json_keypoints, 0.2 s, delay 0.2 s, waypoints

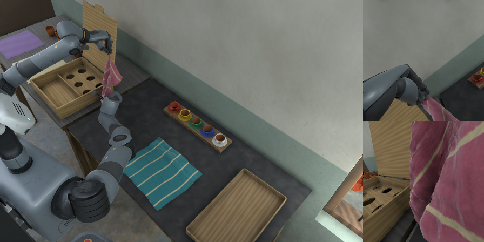R 669 291 840, 4 69 -72, 100 -5 1, 0, tips 6 51 118, 23 36 119, 6 59 129, -13 48 120. L 699 237 1156, 29 -7 -95, -92 24 -30, 0, tips 14 -40 124, 23 -47 124, 6 -48 125, -13 -47 121. Base. Camera -134 -662 1945, 58 35 -73, 52 -85 0
{"right": {"points": [663.7, 207.9, 926.1, 658.9, 291.3, 839.5, 678.8, 290.3, 839.7], "thumb": [5.7, 50.9, 118.0], "index": [22.6, 36.2, 118.8], "middle": [5.6, 59.4, 129.4], "ring": [-12.7, 48.4, 119.9]}, "left": {"points": [664.6, 245.0, 1270.3, 690.0, 239.0, 1152.7, 708.5, 234.3, 1158.7], "thumb": [14.4, -40.3, 123.9], "index": [23.5, -47.2, 123.8], "middle": [5.6, -47.8, 124.7], "ring": [-12.6, -47.4, 121.0]}, "base": [0.0, 0.0, 0.000]}

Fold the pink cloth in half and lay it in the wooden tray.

{"right": {"points": [658.5, 213.5, 926.4, 652.5, 297.8, 840.6, 673.1, 296.9, 840.7], "thumb": [21.5, 78.1, 102.0], "index": [21.8, 25.4, 112.0], "middle": [5.6, 34.2, 116.1], "ring": [-12.8, 43.7, 118.0]}, "left": {"points": [662.7, 246.1, 1271.7, 688.4, 239.9, 1154.2, 706.9, 235.2, 1160.2], "thumb": [20.0, -64.2, 114.0], "index": [22.8, -36.4, 118.6], "middle": [5.6, -40.5, 121.0], "ring": [-13.0, -47.3, 121.0]}, "base": [0.0, 0.0, -0.001]}
